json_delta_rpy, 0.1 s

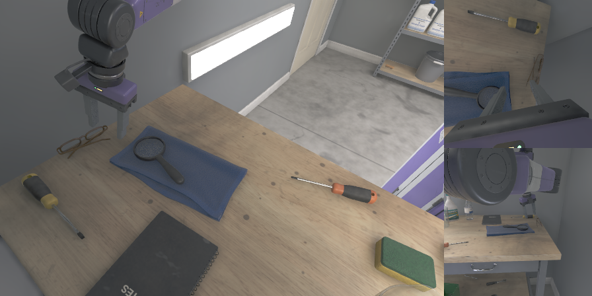R 536 667 97, 23 10 -97, 90 35 25, 60. Camera 81 865 499, 37 -58 -72, -79 -60 8

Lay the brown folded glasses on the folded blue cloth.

{"arm": {"position": {"x": 12.8, "y": 4.8, "z": 0.0}, "rotation": {"roll": 2.5, "pitch": -0.5, "yaw": -6.1}}}
